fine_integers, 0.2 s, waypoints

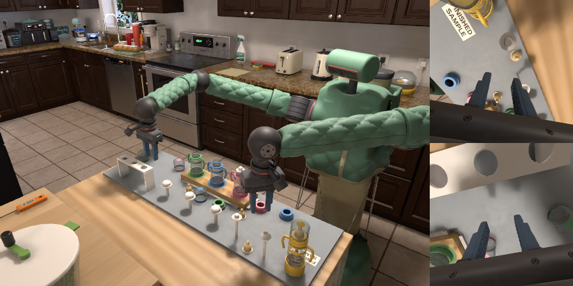R 825 -546 102, 0 0 -100, -1 -100 0, 42. L 897 27 157, -1 -1 -100, 76 -65 0, 34. Base. Camera 1521 376 721, -69 -57 -45, -63 78 -1
82455,-54598,10208,31410,-138,14,4152,89701,2660,15710,28520,13077,-170,3388,0,0,0

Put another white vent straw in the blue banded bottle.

82454,-54608,10183,31410,-137,9,4152,92284,5630,14735,28522,13102,-81,3388,0,3,4
